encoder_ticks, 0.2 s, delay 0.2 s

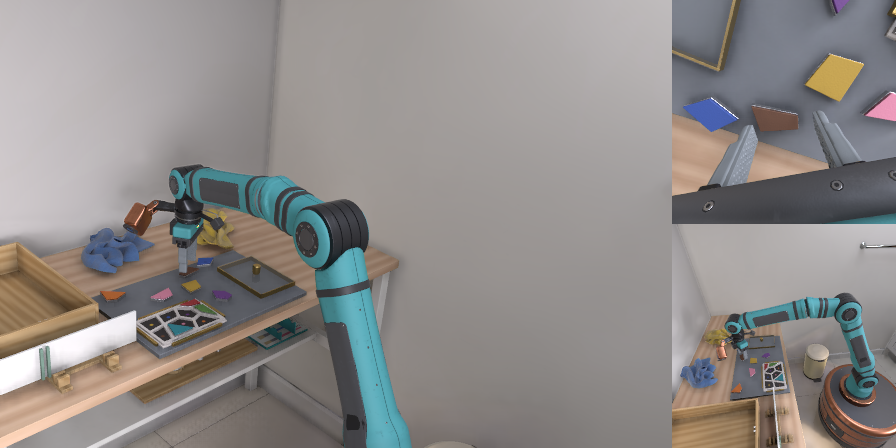R joints -9 23 81 0 76 -43, 869 127 55, 0 0 -100, -78 62 0, 60. Base. Camera -672 705 916, 76 -51 -40, -51 -85 11
1946,2306,2972,2047,2911,1564,60,0,0,2048

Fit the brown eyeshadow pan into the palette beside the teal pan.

1949,2316,2963,2047,2911,1546,60,0,0,2048
